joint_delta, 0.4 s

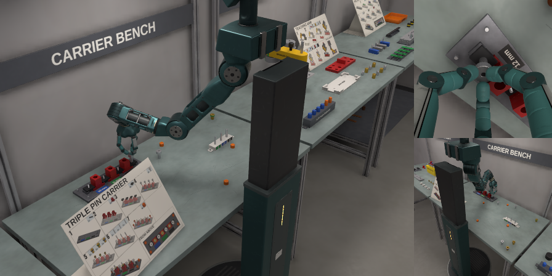R joints -29 34 71 -41 -107 -93, 525 168 88, 0 1 -100, -35 94 1, 13, tips 0 -15 153, 11 7 151, -14 8 153. Torso joints 791. Base. Camera -857 1192 1174, 57 -64 -52, -75 -66 -1

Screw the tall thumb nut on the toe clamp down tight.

R503438621540629247504t500500500i506503504m501500500 B500500500
